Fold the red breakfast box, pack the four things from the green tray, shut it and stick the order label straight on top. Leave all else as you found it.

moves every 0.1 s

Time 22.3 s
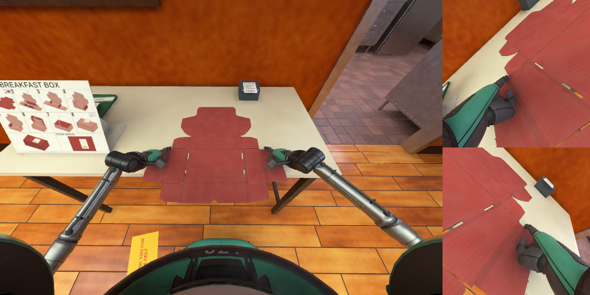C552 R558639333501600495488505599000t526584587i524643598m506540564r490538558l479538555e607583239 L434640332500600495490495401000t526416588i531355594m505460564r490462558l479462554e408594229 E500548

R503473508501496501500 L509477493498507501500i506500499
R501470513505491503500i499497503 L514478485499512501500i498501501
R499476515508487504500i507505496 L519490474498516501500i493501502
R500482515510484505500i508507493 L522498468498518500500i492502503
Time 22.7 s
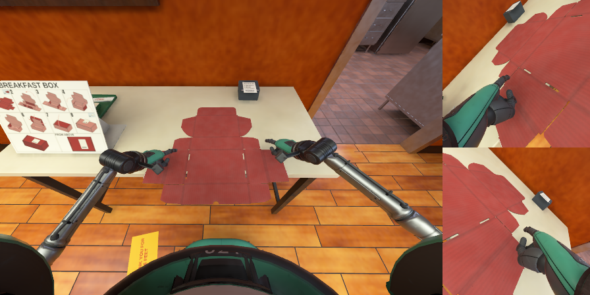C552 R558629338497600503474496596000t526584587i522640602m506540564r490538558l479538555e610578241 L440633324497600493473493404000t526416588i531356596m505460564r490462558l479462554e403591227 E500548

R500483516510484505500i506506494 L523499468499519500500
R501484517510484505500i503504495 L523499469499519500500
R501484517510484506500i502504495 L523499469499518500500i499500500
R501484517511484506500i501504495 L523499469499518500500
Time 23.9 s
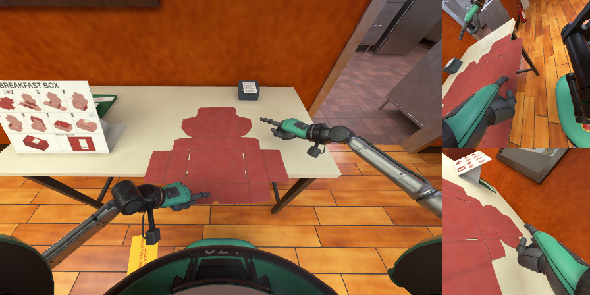C552 R558615354475593527438463569000t526584587i527645595m506540564r490538558l479538555e615570247 L466635289491599494416489447000t526416588i527357597m505460564r490462558l479462554e393581218 E500548

hold
hold
hold
Rt500499502i499499502 L500500500
Rt497487517i496491510m500501501r500500501
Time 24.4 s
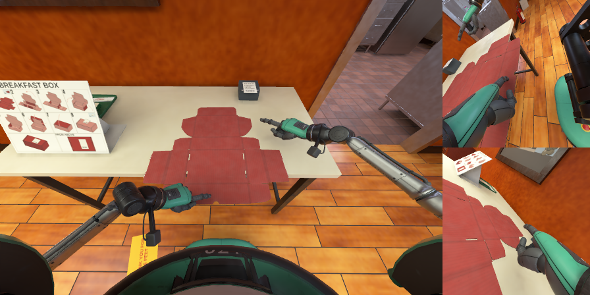C552 R558615354475593527438463569000t526583588i526643598m506540564r490538558l479538555e615570247 L466636289491599494416489447000t526416588i527357597m505460564r490462558l479462554e393581218 E500548

Rt492458535i492478519m500501505r500500502l500500501
Rt490426536i491470522m501502507r500501505l500501503
Rt492419520i493471517m501501506
Rm500503506l500501504
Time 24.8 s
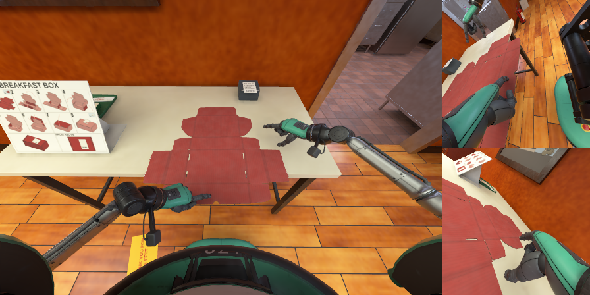C552 R558615353475593527438463569054t516508627i516611622m506542571r490538563l479538557e615570247 L466636289491599494416489447000t526416588i527357597m505460564r490462558l479462554e393581218 E500548

Rt498470496m500502504
Rt499488497r500501501l500500501
Rt500495499r500501501l500501501
Rr500501501
Rr500501501
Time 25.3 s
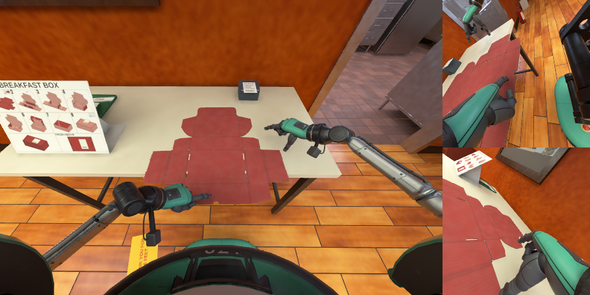C552 R558615353475593527438463569072t515488623i516606623m506544574r490539564l479539560e615570247 L466636289491599494416489447000t526416588i527357597m505460564r490462558l479462554e393581218 E500548

R498500502502497501500t500511501i499488502r500501502 L500502500
R496499505506493505500i500482502 L499507500501500499500
R495499509509490508500t500512501i500483502 L499511500501500498500
R494499510510489509500t500511500i500488500 L499512500501500498500
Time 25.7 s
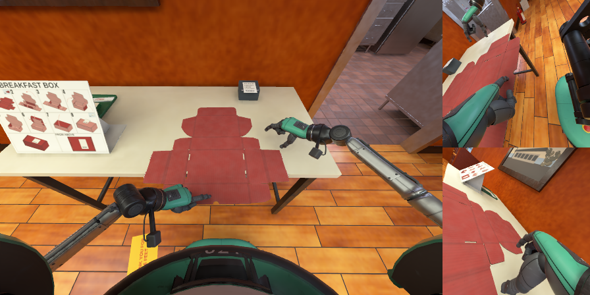C552 R556614356467589531435454561053t515499624i515590626m506544574r490540566l479539560e611575248 L466638289492600495416491446000t526416588i527357597m505460564r490462558l479462554e393581217 E500548

R494499510510489509500t500513500i500489500 L499513500502500497500
R494499510510489508500t500512500i500490500 L499513500502500497500
R494499511510489508500t500510500i500495500 L498512500502500497500i500501502e501499493
R494499511510489509500t500504500i500497500 L498511501502500497500i500502504
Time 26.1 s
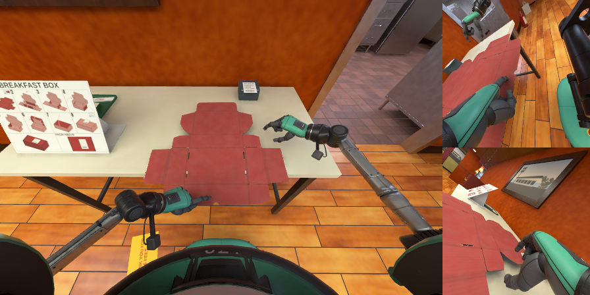C552 R553614360451579537433439542033t515513624i515578626m506544574r490540566l479539560e602583252 L465643289497600498416496447000t526416588i527356596m505460564r490462558l479462554e393581215 E500548

R494500511510489509500t500503500 L498512501502500497500i499503505
R494500511510489508500t500499500i500498500 L498511502502500497500i499505505
R494499511510489508500t500506499i500492499m500500499r500500499l500500499 L498511502502500498500i499498498
R495500511510489508500t500501500i499500500m499500500r499500500 L498510502502500498500i499496495
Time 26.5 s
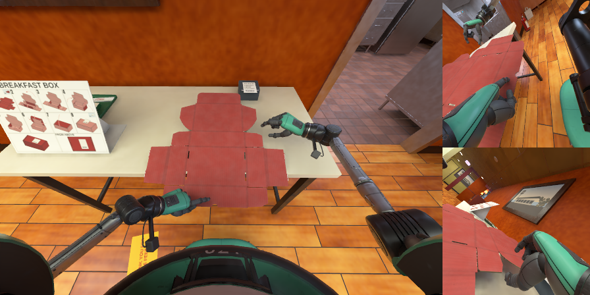C552 R550613364436566539437426522029t515515624i515575625m506544574r490540566l479540560e592586263 L465648290501600501415501447000t526416588i527359599m505460564r490462558l479462554e393580214 E500548

R495503508507492507500t500501500i500502500m499500500r499500500 L498508501501499498500i498496495
R494509504503496503500m500500501r500500501 Li498496495
R495513500l501500500 Li498497495
R496514499 Li498498497
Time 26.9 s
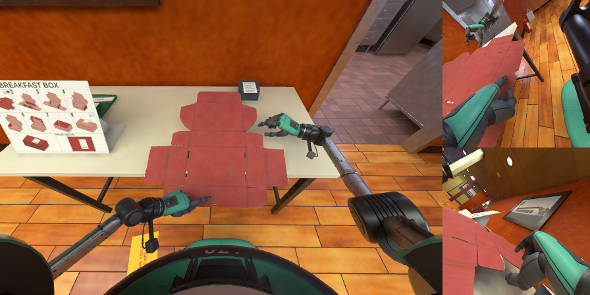C552 R547616366429559538440421512029t515516624i515577626m506544574r490540566l478540559e586584270 L464650290503600502416504446000t526416588i526352591m505460564r490462558l479462554e393580214 E500548

R497512499500500500500 Li500498496
R498507500
Li502497495
Li503497495
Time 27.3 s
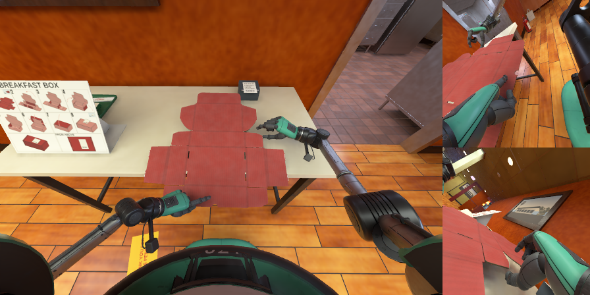C552 R546619366429559538440421512029t515516624i515577625m506544575r490540567l479540559e585585271 L464650290503600502416504446000t526416588i527352591m505460564r490462558l479462554e393580214 E500548

Li503497495
Li503497495
Li501498497
R501500500 Li499502503
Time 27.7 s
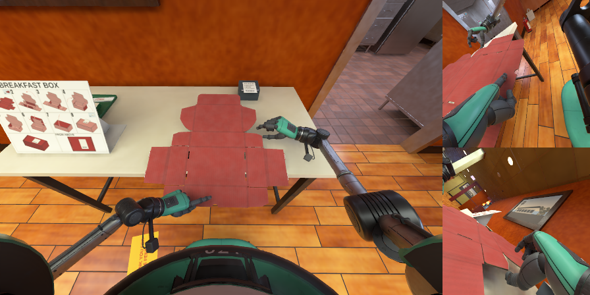C552 R546619366429559538440421512029t515516624i515577625m506544575r490540567l479540559e585585271 L464650290503600502416504446000t526416588i530349586m505460564r490462558l479462554e393580214 E500548

Li497505507m501500501
Li497505508
Li497508510
Li496509511
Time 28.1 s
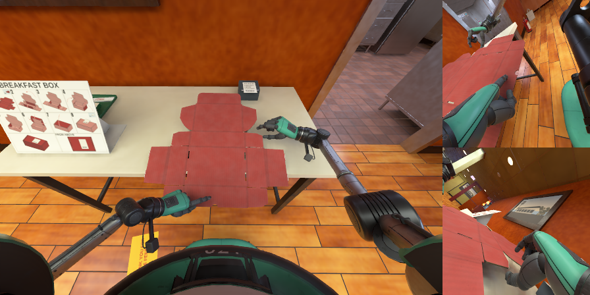C552 R546619366429559538440421512029t515516624i515577625m506544575r490540567l479540559e585585271 L464650290503600502416504446000t526416588i528353593m506460564r490462558l479462554e393580214 E500548

Li496509511m499500500
Li497509509
Li499504503m499500499
Li501496495
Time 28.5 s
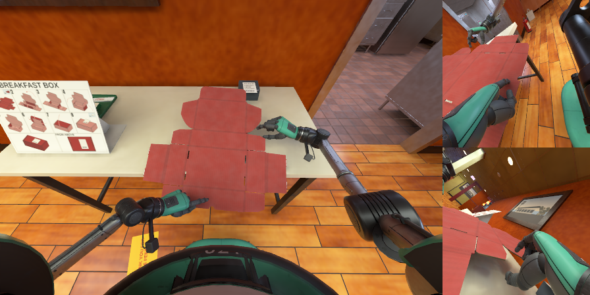C552 R546619366429559538440421512029t515516624i515577625m506544575r490540567l479540559e585585271 L464650290503600502416504446000t526416588i525364605m505460564r490462558l479462554e393580214 E500548

Li502495494
Li504492491
R500502497500501500500 Li504492490
R501505492500502500500 Li503492490
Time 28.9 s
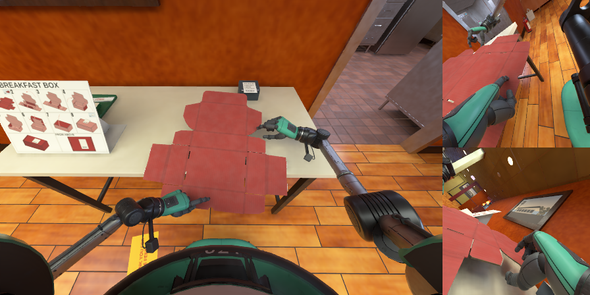C552 R546620366429559538440421512029t515516624i515577625m506544575r490540567l479540559e585585270 L464650290503600502416504446000t526416588i529355594m505460564r490462558l479462554e393580214 E500548

R502507488500503500500 Li500495494
R502507486500504500500 Li496502503
R498506489 Li496504506m501500501
R490503495e501504491 Li496503505
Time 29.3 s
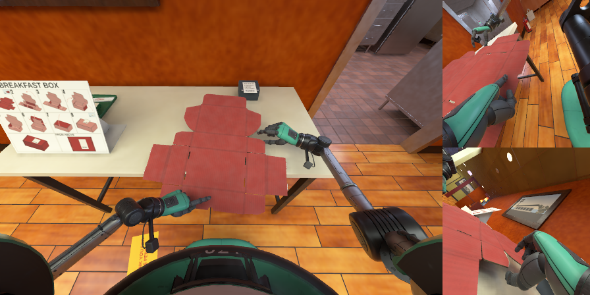C552 R547623361431560541441421515029t515516624i515577625m506544575r490540567l479540559e587589263 L464650290503600502416504446000t526416588i527353593m505460564r490462558l479462554e393580214 E500548

R484500500e498502497 Li497500500
R483500501e496503498 Li498497496
R483501500e495503498 Li498497495m499500500
R483500500 Li500498497
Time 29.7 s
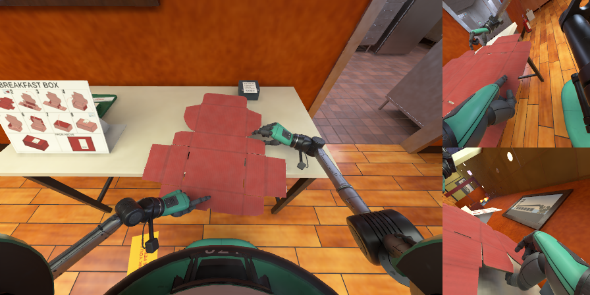C552 R540623361431560541441421515030t515516624i515577625m506544575r490540567l479540559e585590262 L464650290503600502416504446000t526416588i526351590m506460564r490462558l479462554e393580214 E500548

R487499500 L500497500i502498497
R493500500 L500491500i503497495
L501482501500501501500i504498496
L502472503i502501502
